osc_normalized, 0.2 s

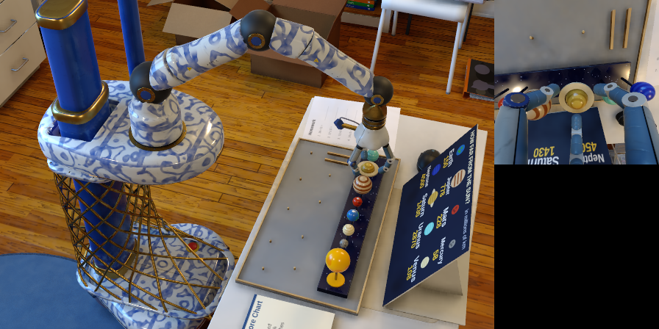R 652 84 111, -1 1 -100, 61 80 0, 60, tips 0 -38 147, 33 19 147, -33 19 147. Camera 782 -1259 1378, -24 68 -69, 95 31 -3

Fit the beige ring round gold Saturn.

[0.000, 0.003, 0.032, 0.000, 0.000, 0.000, 0.15, 0.000, 0.000, 0.000, 0.000, 0.000, 0.000, 0.000, 0.000, 0.000]
